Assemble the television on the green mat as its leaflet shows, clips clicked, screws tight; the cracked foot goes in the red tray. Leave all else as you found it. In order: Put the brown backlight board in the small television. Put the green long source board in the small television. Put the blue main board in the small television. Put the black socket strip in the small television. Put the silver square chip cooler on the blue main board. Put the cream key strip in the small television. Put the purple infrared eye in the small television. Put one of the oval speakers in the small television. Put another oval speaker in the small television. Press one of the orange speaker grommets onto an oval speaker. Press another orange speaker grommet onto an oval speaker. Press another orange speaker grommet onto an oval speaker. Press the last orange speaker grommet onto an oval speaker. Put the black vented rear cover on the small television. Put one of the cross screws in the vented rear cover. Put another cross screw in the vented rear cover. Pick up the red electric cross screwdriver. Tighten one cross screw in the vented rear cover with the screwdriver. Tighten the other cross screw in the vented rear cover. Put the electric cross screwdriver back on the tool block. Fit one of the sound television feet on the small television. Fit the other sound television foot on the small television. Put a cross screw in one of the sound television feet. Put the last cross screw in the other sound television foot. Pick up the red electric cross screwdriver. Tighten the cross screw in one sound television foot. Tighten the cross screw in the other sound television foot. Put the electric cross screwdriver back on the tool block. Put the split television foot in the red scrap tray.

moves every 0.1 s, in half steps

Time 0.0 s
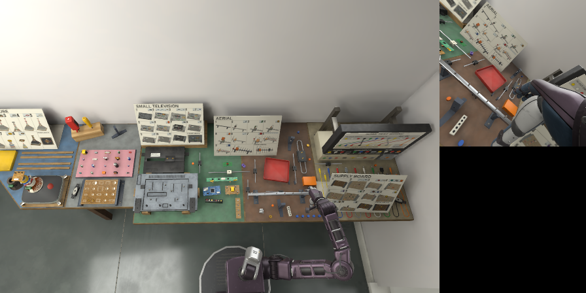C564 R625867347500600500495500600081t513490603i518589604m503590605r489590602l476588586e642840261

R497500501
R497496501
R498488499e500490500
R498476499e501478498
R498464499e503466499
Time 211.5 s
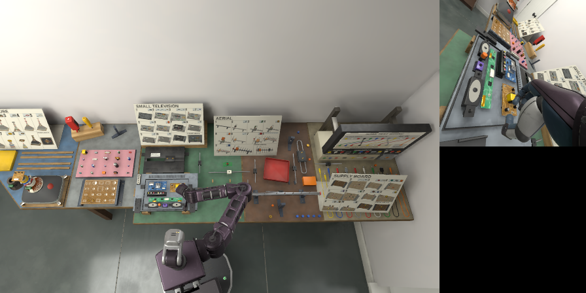C564 R455899364511598515416501554011t514523591i514556592m505537562r492534555l482533550e538849348

R614508541513506489500e591464446
R616506542514506490500e582462441
R616508542514506490500
R615506544514506491500
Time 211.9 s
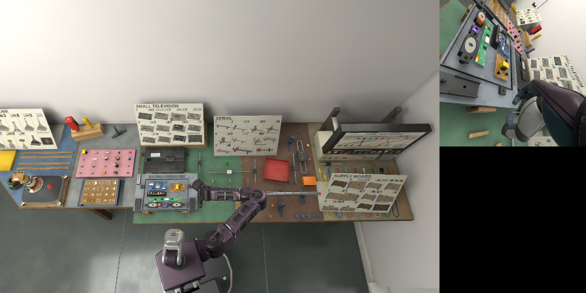C564 R475900371517596522418501557011t514523591i514556592m505537562r492534555l482533550e554842337

R615508544514506491500
R615506544514506491500
R615506544514506490500
R606506539512506490500
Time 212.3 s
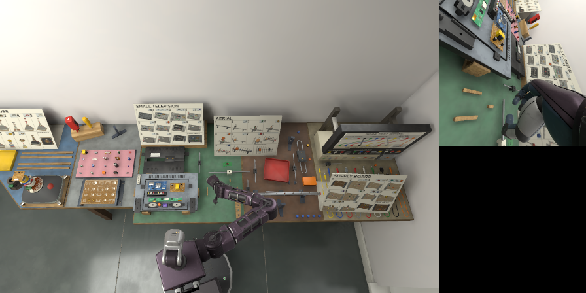C564 R501902381525592531421501561011t514523591i514556592m505537562r492534555l482533550e564837325

R594506536511506492500
R570504525508504493500
R547502518507504495500
R524500510
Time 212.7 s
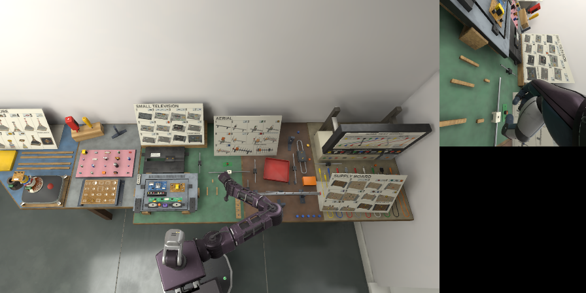C564 R516903386529589535422501563011t514523591i514556592m505537562r492534555l482533550e568834318

R509500505
hold
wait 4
R496500500
hold
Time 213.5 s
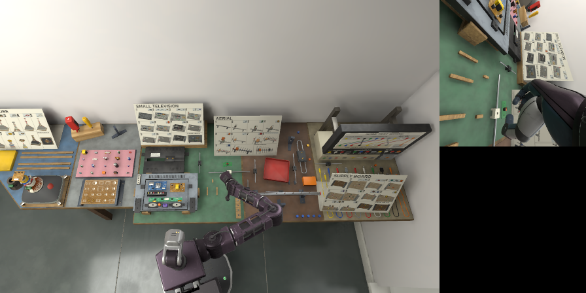C564 R518903387530588536423500564011t514523591i514556592m505537562r492534555l482533550e568833318

hold
R498500499
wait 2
B498497495
B494490482
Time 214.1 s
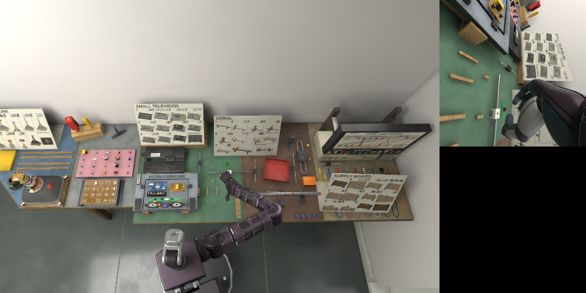C564 R518903387531588536423501564011t514523591i514556592m505537562r492534555l482533550e569834318

B489480464
B483472448
B479466438
B477464434
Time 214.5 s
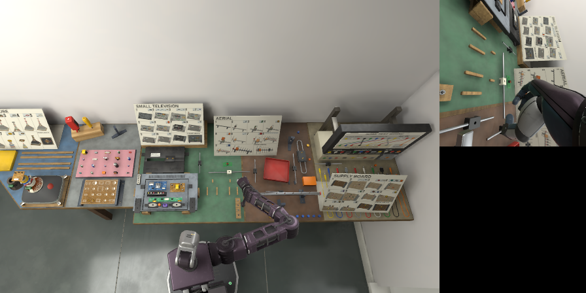C564 R549903376535588531433501574011t514523591i514556592m505537562r492534555l482533550e589834301

B478464434
B480468441
B484474453
B490482468
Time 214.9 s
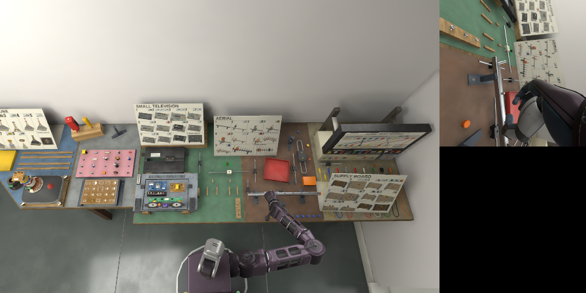C564 R582903358539588525445500584011t514523591i514556592m505537562r492534555l482533550e611834275

B496492486
hold
hold
hold
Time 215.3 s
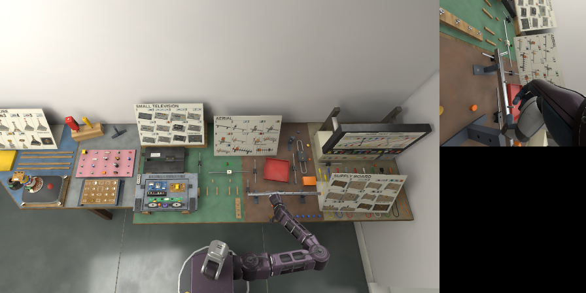C564 R589903353541588524449500586011t514523591i514556592m505537562r492534555l482533550e613834272

hold
hold
hold
hold
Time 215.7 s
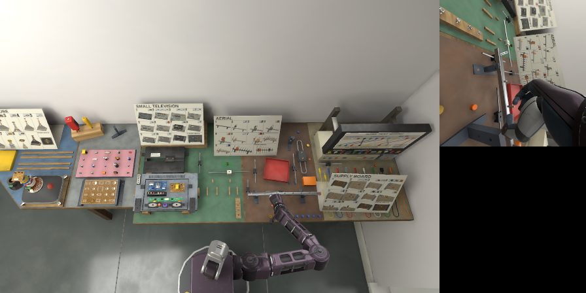C564 R589903353541588524449500586011t514523591i514556592m505537562r492534555l482533550e613834272

hold
hold
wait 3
R498508499t500497500i500502500
R498522499
